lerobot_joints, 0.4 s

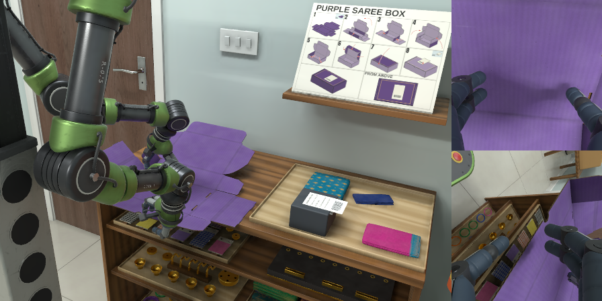R joints 3 -29 99 12 -68 -72, 294 -110 16, 32 71 -62, 28 56 78, 44, tips 0 -31 145, 12 30 147, -12 30 147. L joints -35 22 57 -29 -101 -57, 489 -8 42, -3 -6 -100, 2 100 -6, 100, tips 0 59 145, 12 -58 146, -12 -58 146. Torso joints 726. Base. Camera -563 -772 715, 82 41 -41, 46 -89 3
{"right_j1.pos": 3.1, "right_j2.pos": -28.8, "right_j3.pos": 99.2, "right_j4.pos": 12.0, "right_j5.pos": -67.7, "right_j6.pos": -72.1, "right_grip.pos": 35, "right_thumb_x.pos": 0.0, "right_thumb_y.pos": -30.9, "right_thumb_z.pos": 145.2, "right_index_x.pos": 11.5, "right_index_y.pos": 30.2, "right_index_z.pos": 146.6, "right_middle_x.pos": -11.5, "right_middle_y.pos": 29.8, "right_middle_z.pos": 146.6, "left_j1.pos": -34.6, "left_j2.pos": 21.8, "left_j3.pos": 56.9, "left_j4.pos": -29.4, "left_j5.pos": -100.6, "left_j6.pos": -57.0, "left_grip.pos": 79, "left_thumb_x.pos": 0.0, "left_thumb_y.pos": 58.9, "left_thumb_z.pos": 145.3, "left_index_x.pos": 11.5, "left_index_y.pos": -57.8, "left_index_z.pos": 146.4, "left_middle_x.pos": -11.5, "left_middle_y.pos": -57.8, "left_middle_z.pos": 146.4, "t1.pos": 725.5, "forward.pos": 0.0, "left.pos": 0.0, "turn_left.pos": 0.0}

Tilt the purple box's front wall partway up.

{"right_j1.pos": 3.5, "right_j2.pos": -30.2, "right_j3.pos": 99.8, "right_j4.pos": 11.9, "right_j5.pos": -64.8, "right_j6.pos": -70.2, "right_grip.pos": 35, "right_thumb_x.pos": 0.0, "right_thumb_y.pos": -31.3, "right_thumb_z.pos": 145.3, "right_index_x.pos": 11.5, "right_index_y.pos": 30.7, "right_index_z.pos": 146.7, "right_middle_x.pos": -11.5, "right_middle_y.pos": 30.3, "right_middle_z.pos": 146.7, "left_j1.pos": -37.9, "left_j2.pos": 24.0, "left_j3.pos": 51.2, "left_j4.pos": -32.5, "left_j5.pos": -99.5, "left_j6.pos": -53.6, "left_grip.pos": 79, "left_thumb_x.pos": 0.0, "left_thumb_y.pos": 59.1, "left_thumb_z.pos": 145.9, "left_index_x.pos": 11.5, "left_index_y.pos": -58.2, "left_index_z.pos": 147.1, "left_middle_x.pos": -11.5, "left_middle_y.pos": -58.2, "left_middle_z.pos": 147.1, "t1.pos": 725.5, "forward.pos": 0.0, "left.pos": -0.1, "turn_left.pos": 0.0}
